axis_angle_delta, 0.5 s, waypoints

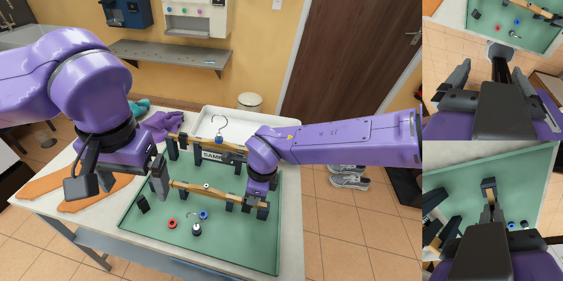R 446 -52 92, 0 1 -100, -99 11 0, 11. L 308 180 297, 0 0 -100, 0 -100 0, 94. Base. Camera 129 13 606, 71 12 -69, 16 -99 0

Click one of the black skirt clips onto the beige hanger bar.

right position: 0.0 0.0 0.5; rotation: -0.43 0.86 0.28 0.5; gripper: 0.0
left position: 0.2 0.0 0.0; rotation: -0.13 0.99 -0.09 0.1
base: 0.0 0.0 0.0
